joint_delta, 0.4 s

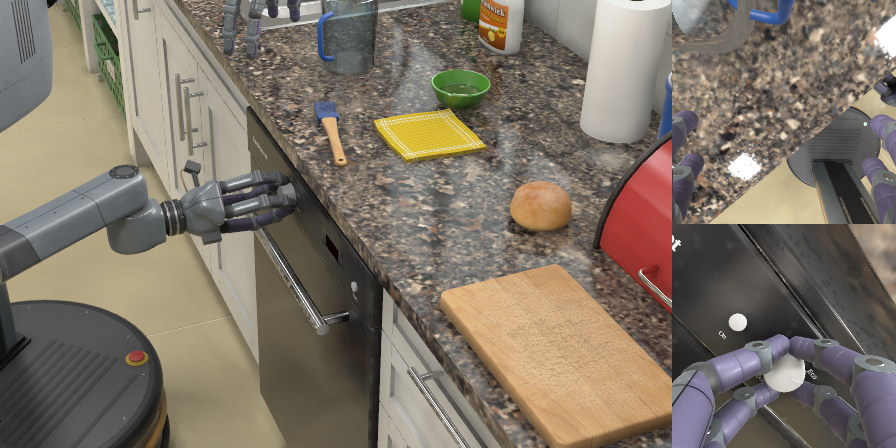R joints 34 44 -76 124 131 30 -49, 555 129 777, 71 70 0, 43 -44 79, 0, tips 24 -3 173, 22 12 174, -22 14 174, -22 -13 174. L joints 149 83 -129 119 -75 104 -54, 434 313 991, 0 0 -100, 0 -100 0, 151, tips 22 88 176, 22 -88 176, -22 -88 176, -22 88 176. Torso joints 491. Camera 1276 -1346 1795, -32 77 -55, 92 39 1

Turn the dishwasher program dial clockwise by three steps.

R377477628494537426873500t498515491i500472485m500471485r500529485 L500499500500500500500500
